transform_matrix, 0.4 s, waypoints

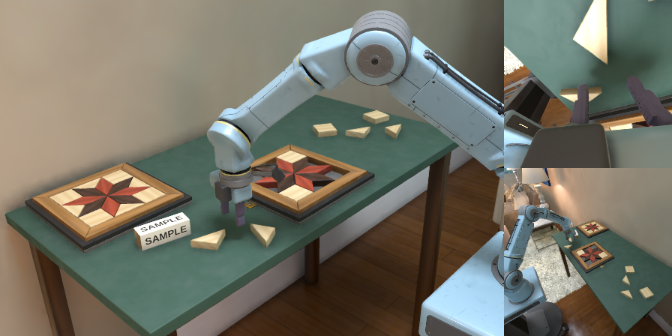R 566 290 52, 0 0 -100, 98 -20 0, 52. Base. Camera -181 957 659, 65 -62 -44, -70 -71 -4
matrix: 0.203 0.979 -0.001 0.566 0.979 -0.203 -0.004 0.290 -0.004 0.000 -1.000 0.052; gripper: 0.052
base: 0.000 0.000 0.000

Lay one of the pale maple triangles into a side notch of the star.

matrix: 0.256 0.967 0.000 0.571 0.967 -0.256 0.003 0.350 0.003 -0.001 -1.000 0.045
